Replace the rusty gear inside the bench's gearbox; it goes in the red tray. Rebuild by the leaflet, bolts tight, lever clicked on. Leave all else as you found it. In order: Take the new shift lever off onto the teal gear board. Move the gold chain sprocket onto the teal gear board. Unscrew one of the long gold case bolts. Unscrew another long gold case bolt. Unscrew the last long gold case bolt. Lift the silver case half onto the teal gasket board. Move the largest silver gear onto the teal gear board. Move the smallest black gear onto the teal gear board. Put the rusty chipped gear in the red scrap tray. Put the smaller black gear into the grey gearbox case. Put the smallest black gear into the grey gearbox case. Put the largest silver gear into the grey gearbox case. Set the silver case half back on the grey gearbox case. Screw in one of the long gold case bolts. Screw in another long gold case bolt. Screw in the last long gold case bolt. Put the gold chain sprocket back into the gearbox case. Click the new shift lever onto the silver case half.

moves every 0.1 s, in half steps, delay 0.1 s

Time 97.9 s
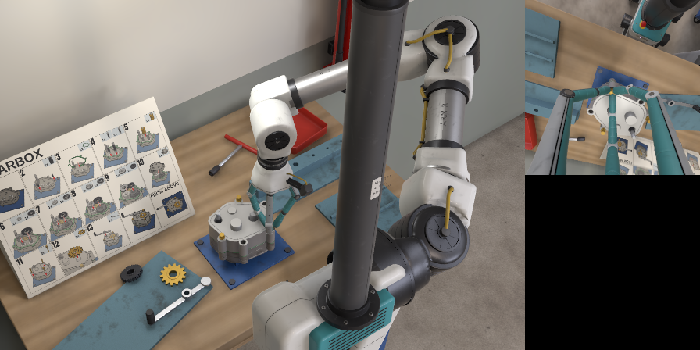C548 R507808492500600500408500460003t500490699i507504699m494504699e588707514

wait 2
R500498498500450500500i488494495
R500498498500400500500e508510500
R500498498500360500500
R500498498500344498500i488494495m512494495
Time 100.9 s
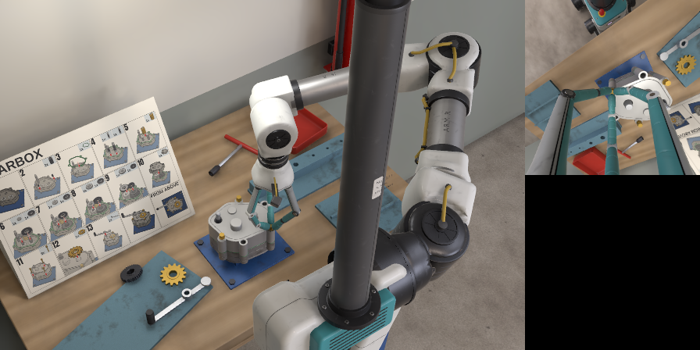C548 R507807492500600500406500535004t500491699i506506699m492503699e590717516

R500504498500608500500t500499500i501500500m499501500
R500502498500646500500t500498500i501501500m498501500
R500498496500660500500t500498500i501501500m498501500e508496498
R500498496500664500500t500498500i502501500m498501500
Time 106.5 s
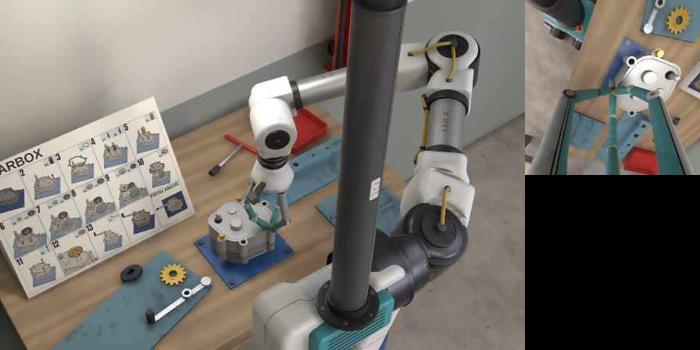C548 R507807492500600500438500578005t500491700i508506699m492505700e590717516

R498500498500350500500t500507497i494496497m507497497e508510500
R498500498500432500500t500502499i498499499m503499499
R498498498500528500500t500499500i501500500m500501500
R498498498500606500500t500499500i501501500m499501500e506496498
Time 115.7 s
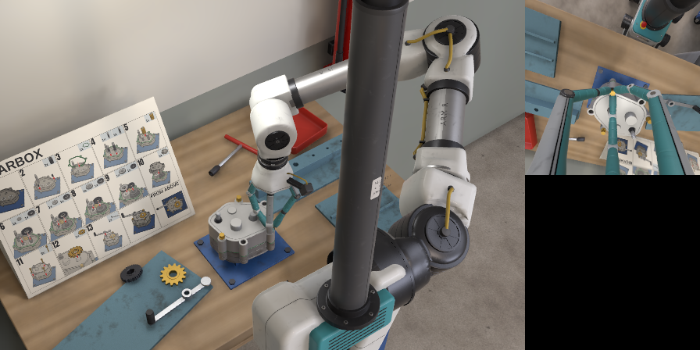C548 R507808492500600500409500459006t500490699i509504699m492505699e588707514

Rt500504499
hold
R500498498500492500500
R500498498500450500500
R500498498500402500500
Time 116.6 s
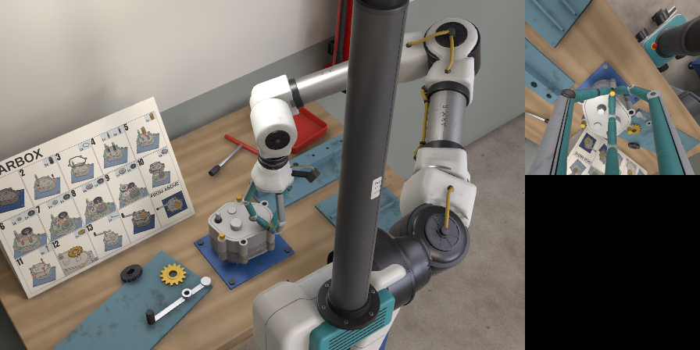C548 R507807492500600500447500415006t500490699i508506699m491504699e588709515

R498498496500334500500t500506498i493494497
R498498496502334500500e510514502
R500498496502334500500
R500498496500332500500e508510500
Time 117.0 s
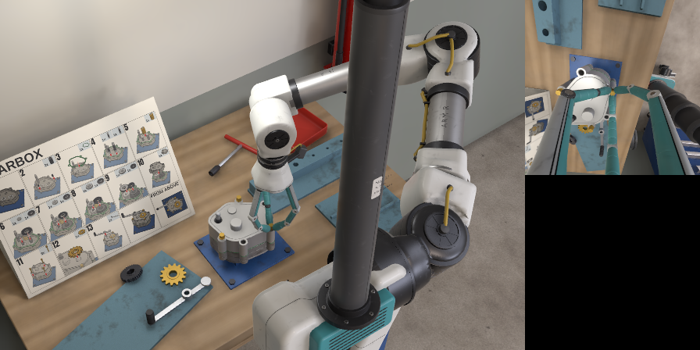C548 R507807492500600500533500406006t500491699i508505699m492504699e589711515

R500498498500332500500
R498498498500332500500
R500498498500334500500e510514500
R500498498500334500500
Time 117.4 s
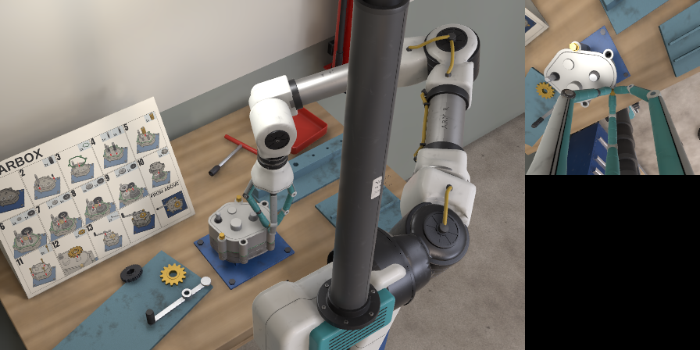C548 R507807492500600500594500467006t500491699i508505699m492505699e589713515

R498498498500334500500e508510500
R498498498500332500500i493493497m510498497
R498498498500332500500e506508500
R500498498500334500500
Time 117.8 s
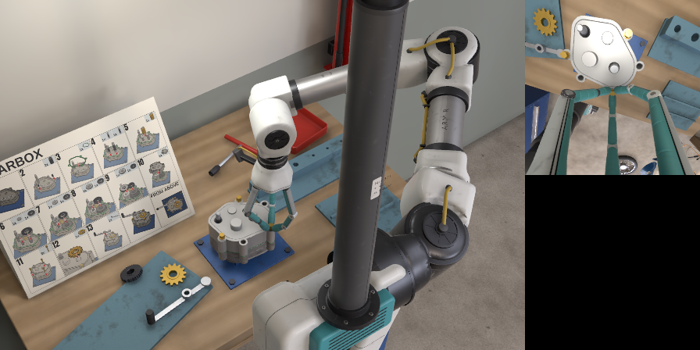C548 R507807492500600500585500553006t500491699i508505699m492505699e589714516

R500498498500334500500
R498498498500334500500e510510500
R498498498500332500500
R498498496500332500500
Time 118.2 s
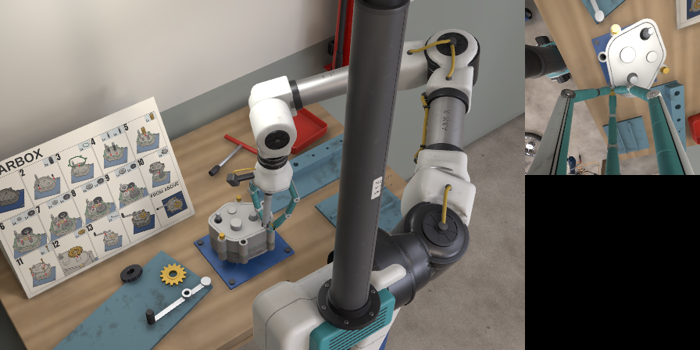C548 R507807492500600500512500599006t500491699i509504699m492505699e590716516

R498498496500332500500e510510500
R498498496500334500500
R498498496500334500500
R498498496500350500500t500504498i495496498m507498497e506508498
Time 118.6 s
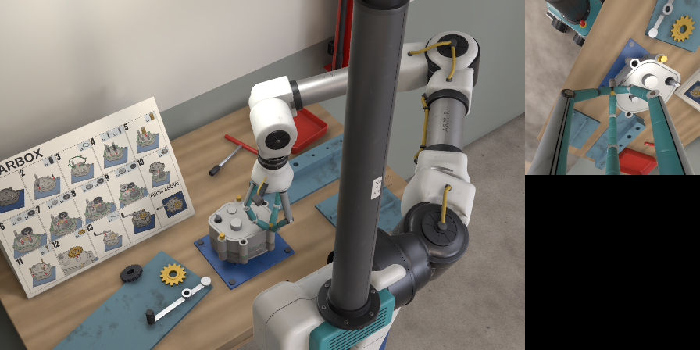C548 R507807492500600500430500571006t500491699i508504699m492505699e590717516

R498498498500432500500t500501499i498499499m503499499
R498498498500528500500t500499500i501500500m499500500
R500498496500606500500t500499500i501501500m499501500e504496498
R500498496500646500500t500499500i502501500m498502500
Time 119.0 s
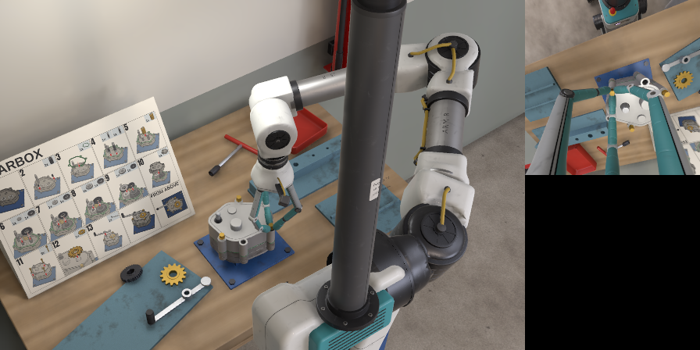C548 R507807492500600500404500529007t500489699i509504699m492505699e590718516

R500498496500660500500t500498500i502502500e502492496
R500500496500664500500t500498500m498501500
R498498498500666500500
R498496498500666500500i501501500m498501500e504490496
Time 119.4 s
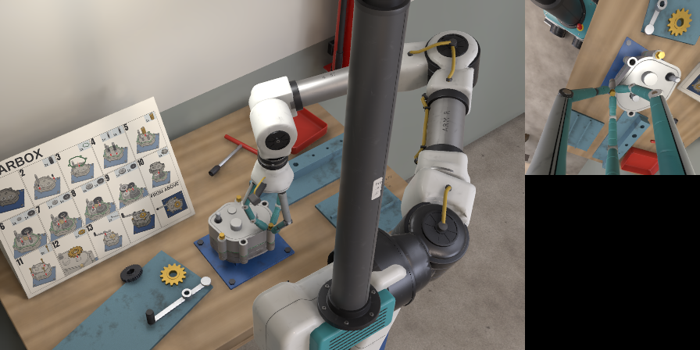C548 R507808492500600500454500589013t500487699i511506699m489507699e590717516

R500496496500668500500m499500500
R500498498500668500500m499500500
R500498498500668500500
R500498498500666500500e504490496
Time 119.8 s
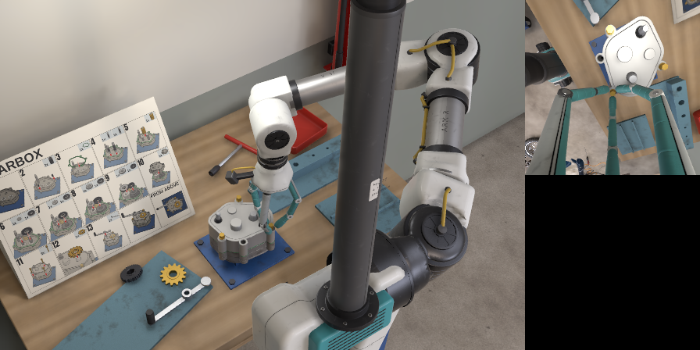C548 R507807492500600500541500591015t500486699i512507699m488507699e589715516

R500498498502666500500
R498498498502666500500
R498498496502668500500
R498498496500668500500e504492498
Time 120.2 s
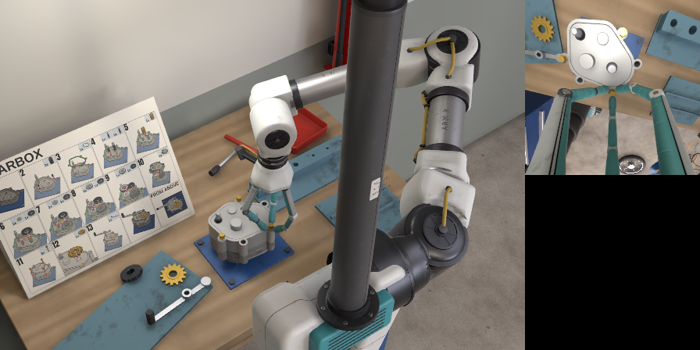C548 R507807492500600500597500525015t500486699i512507699m488507699e589713515

R500498496500666500500
R500498498500666500500e504488496
R500498498500666500500
R498498498500668500500e502488496
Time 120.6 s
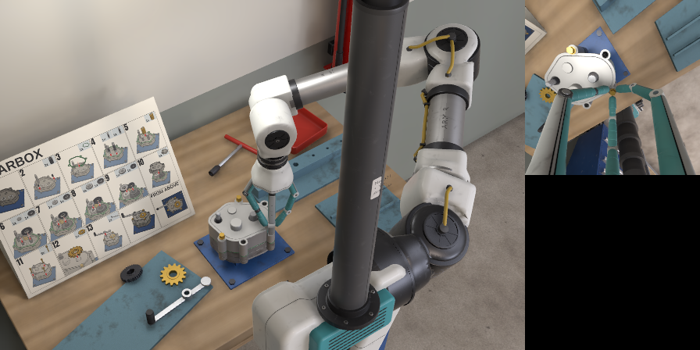C548 R507807492500600500580500440015t500486699i512507699m488507699e589712515

R498498496500668500500
R500498496500668500500t500502500i498499500m502499500
R500498498500666500500t500504500i496498500m504497500e504490496
R500498498500666500500i496498500
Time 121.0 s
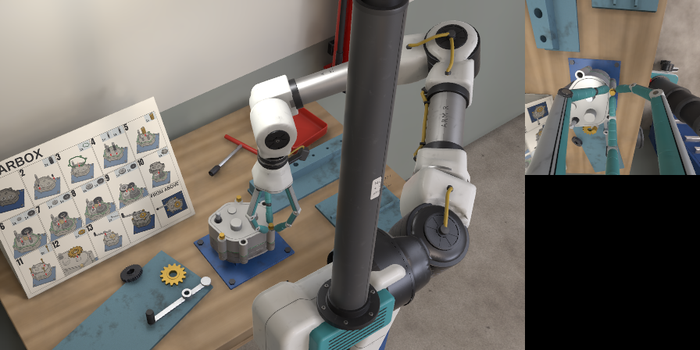C548 R507807492500600500503500400015t500486699i512507699m488507699e589710515

R498498498500666500500t500504500i496498500m504497500e500486496
R498498496500658500500t500501500i497499499m502499499
R498498498500618500500t500505498i493496497m507496497
Rt500507497i491496496m508495496
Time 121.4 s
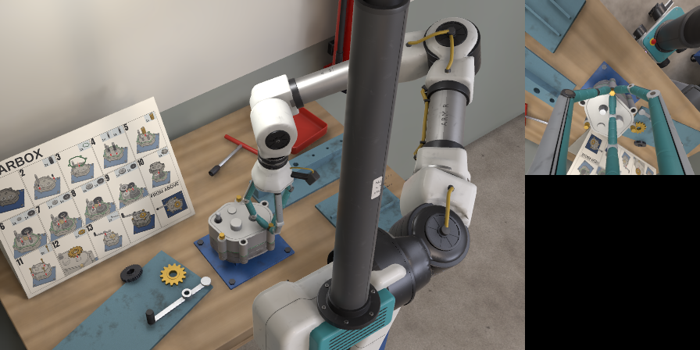C548 R507807492500600500425500434008t500489700i509505700m491505700e588708514

Rt500508497i490496496
Rt500507498i491496497m507495497
hold
Rm507494497
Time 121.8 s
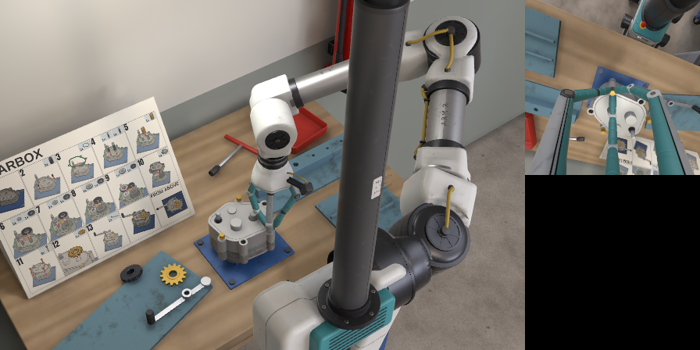C548 R507807492500600500409500459006t500490699i509504699m492505699e588707514

R500498496500492500500i490495496m508494497
R500498496500452498500t500508497i489495496m508493497e504504500
R500498496500402498500
R500498496500364500500m509494496e506512500
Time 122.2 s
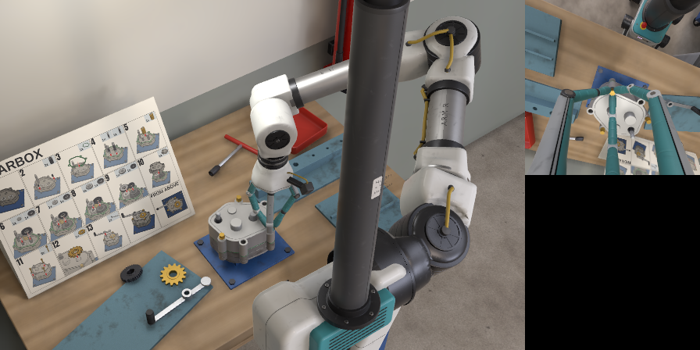C548 R507807492500600500411500454006t500490699i508505699m492504699e588707514

R498498498500344500500
R498498498500338500500i492492496m511496496
R498498498500334500500e510514502
R498498498500334500500
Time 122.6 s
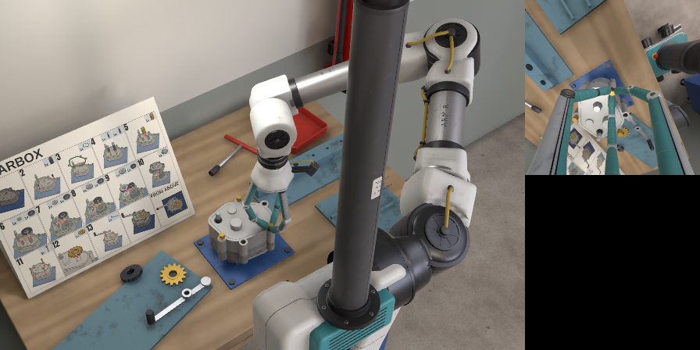C548 R507807492500600500467500405005t500491699i507506699m491503699e588709515

R498498498500332500500
R498498498500332500500e510514502
R498498498500334500500
R498498496500334500500
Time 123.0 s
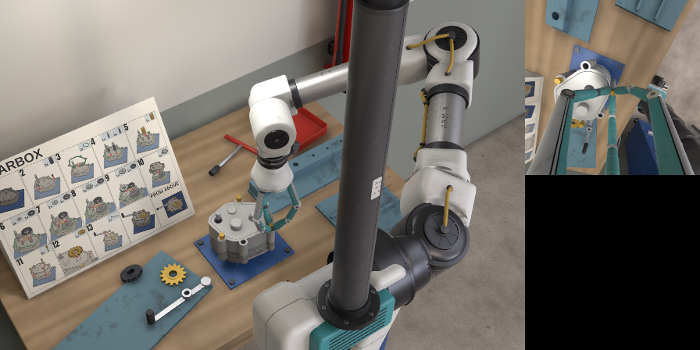C548 R507807492501600500553499415005t500491699i507505699m492504699e589711515

R498498496500334502500e514514500
R500498496500332502500i492491496m511495496
R500498496500332500500e512510500
R500498496500332500500
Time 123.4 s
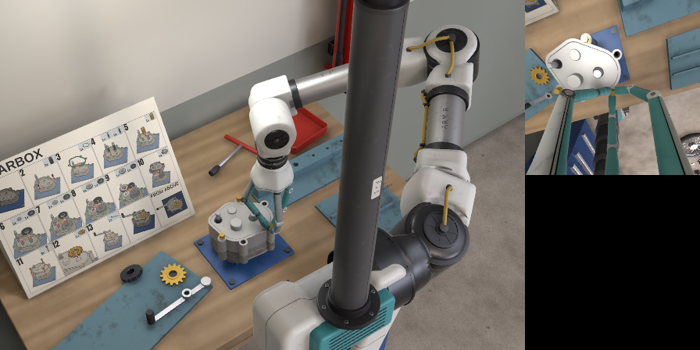C548 R507807492500600500599500489005t500491699i508505699m492504699e589713515

R498498498500334500500e508512500
R498498498500334500500
R498498498500334500500e508512500
R498498498500332500500
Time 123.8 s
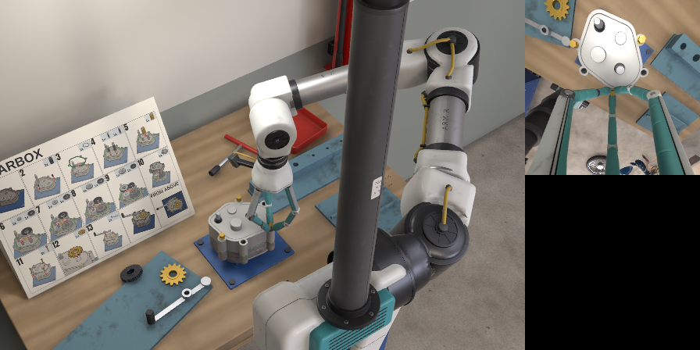C548 R507807492500600500571500570005t500491699i508505699m492504699e589715516

R498498498500332500500e512510500
R498498496500334500500
R498498496500334500500e508510500
R498498496500334500500
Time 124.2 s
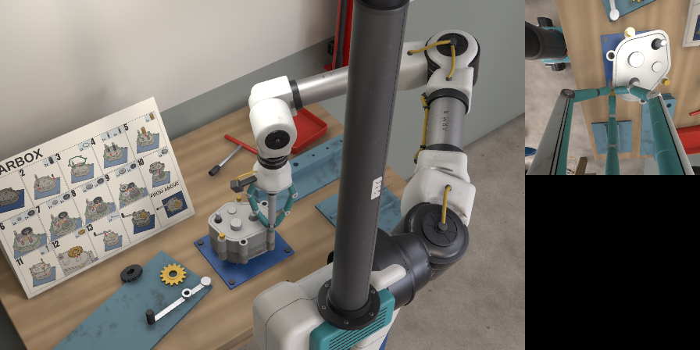C548 R507807493500600500489500599005t500491699i508504699m492504699e590716516

R500498496500332500500e510510498
R500498496500332500500
R500498498500340500500e510508498
R498494498500384498500
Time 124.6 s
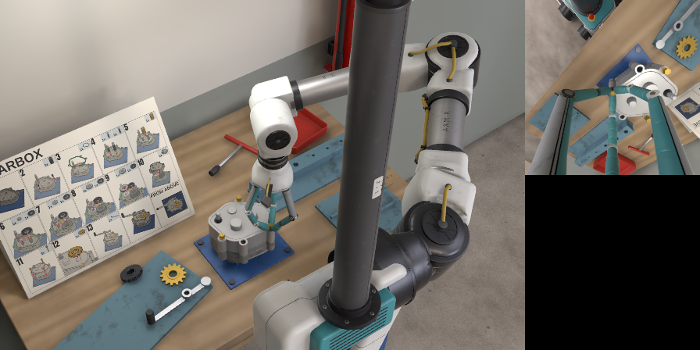C548 R507807492500600500416500554005t500491699i508504699m492505699e590718516

R498492496500432498500
R498492496
hold
hold
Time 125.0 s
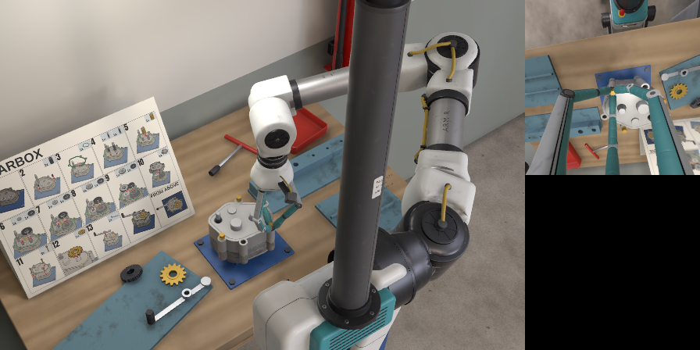C548 R507807492500600500400500506005t500491699i509504699m493505699e590718516

Ri490494496m509494497
hold
hold
R500500498t500510497i487492495m512492495
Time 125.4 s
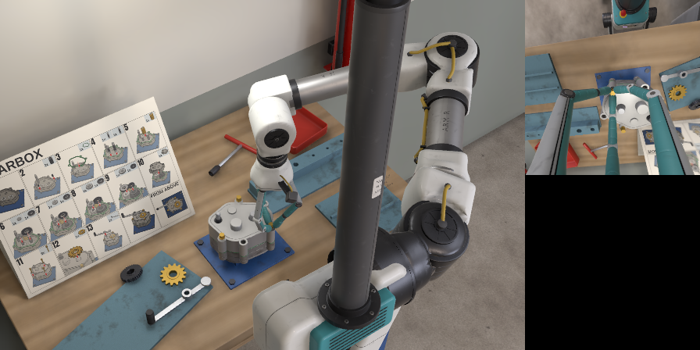C548 R507806492501600500400501505005t500491699i509504699m493505699e590717516

R500502498t500507498i490494496m509494496
Rt500502499i497498499m503498499
Rt500499500i501500500m500501500
Rt500499500i501501500m499501500
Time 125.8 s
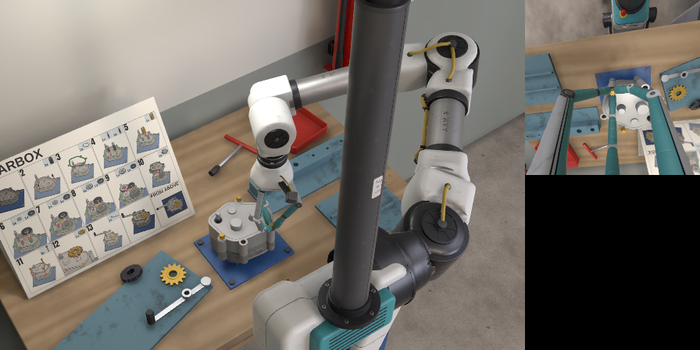C548 R507807492501600500400501505006t500490699i509504699m492504699e590718516

Rt500498500i502501500m498501500
Rt500498500i502501500m498501500
Rm498501500
Ri501501500m497502500
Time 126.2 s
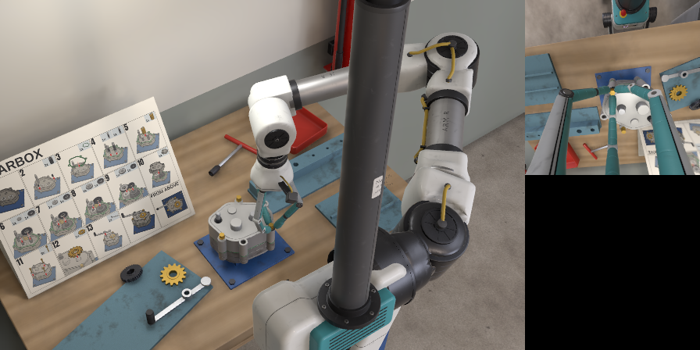C548 R507807492501600500400501505011t500488699i511505700m490506700e590718516

R500494496t500499500i501501500m498501500
R500478496
R498458496500502500500
R494444500500518500500i500501500
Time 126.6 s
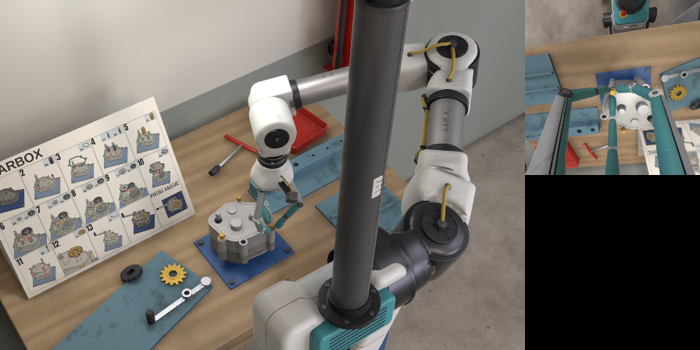C548 R507806492501600500400501505015t500486699i512506700m488507700e590718516

R490442502500536500500t500497500i502502500m497501500
R484452504500554500500t500491500i507505500m492504500e500478496
R482466504500566500500t500486500i512507500m488507500e492476496
R480480505500576500500t500484500i514508500m486508500
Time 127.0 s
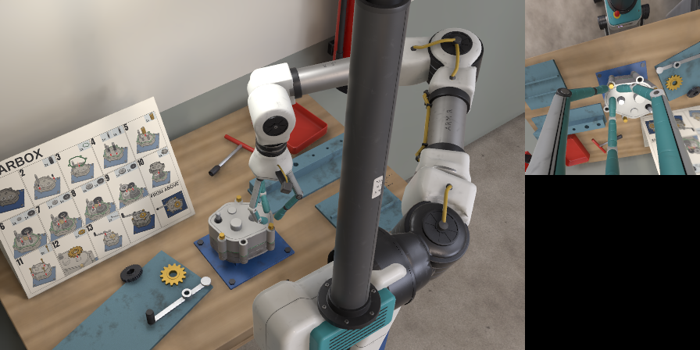C548 R506798493500600500402500520022t500482699i515509700m485508700e590714516

R478488507502582500500t500483500i515509500m485509500
R478492505502588500500t500483500i515509500m485509500
R476496505500590500500t500483500i516509500m485509500
R476496507500590500500t500483500i516509500m485509500e486492502
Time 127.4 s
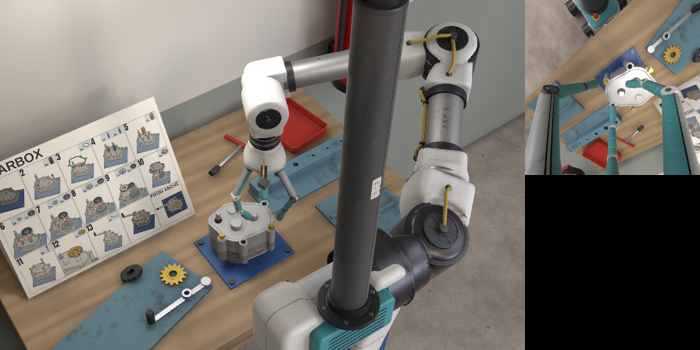C548 R503796494500600500419500558065t500460699i533519700m467519700e587711516

R476498507500590500500t500483501i515509500m485509500e486492502
R476498507502592500500t500483500i515509499m484509499e482486500
R476498507502592500500t500484500i515508500m485509500e482486500
R476500507502590500500
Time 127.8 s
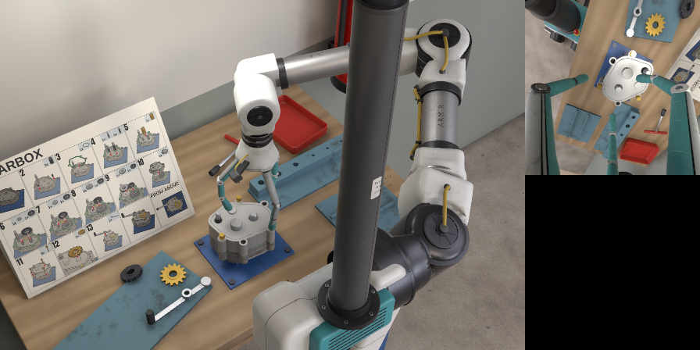C548 R499796496501600500456501590110t500438700i553531700m447531700e583710516

R478502507500588502500m495503500
R478508505500584502500
R480516505500580502500
R482532504500566500500
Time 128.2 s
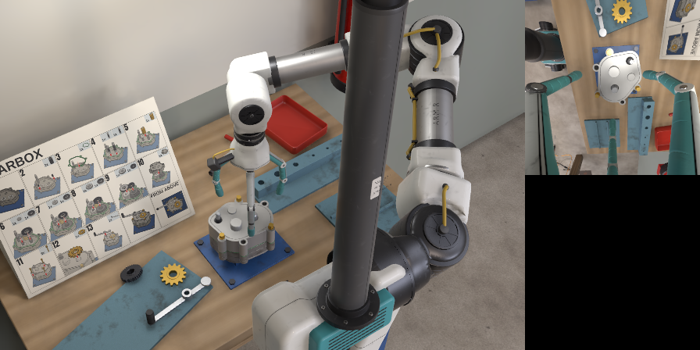C548 R495796497500600500503500600132t500428700i563536700m437536700e580708516

R486550502500552500500e484514506
R492566500500532500500
R496574500
R498570498
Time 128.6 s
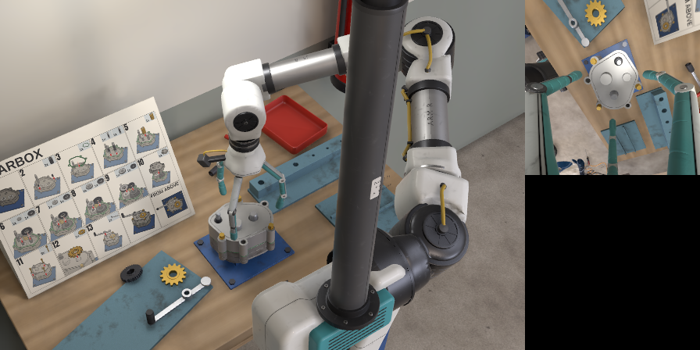C548 R493803498500600500534500594132t500428700i563536700m437537700e577710517

R500562498
R500548498
R500538498502500500500
hold
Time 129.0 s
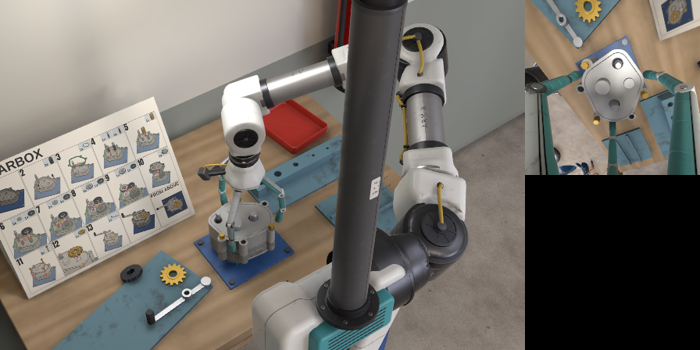C548 R493813498500600499536500593132t500428700i563536700m437537700e575715518

R500512496
hold
hold
hold
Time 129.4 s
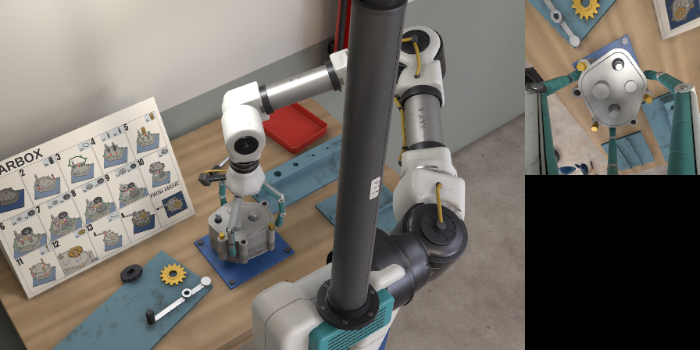C548 R493817498500600500536500593132t500428700i563536700m437537700e574716519

Rt500502500i499500500m502498500
Rt500508500i494497500m507496500
Rt500512500i491495500m510494500
Rt500512500i491495500m510494500
Rt500501500i499500500m501499500
